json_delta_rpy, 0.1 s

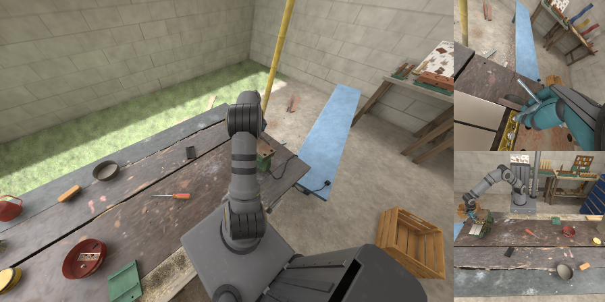R 371 -384 977, 11 25 -96, -47 -84 -27, 2, tips 13 33 105, 20 50 106, 5 45 104. Base. Head -38 52. Camera -1 111 1559, 49 -39 -78, -62 -78 0

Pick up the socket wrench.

{"arm": {"position": {"x": -0.2, "y": 2.0, "z": -0.1}, "rotation": {"roll": -2.9, "pitch": 0.3, "yaw": -0.5}, "grip": 0.00}}
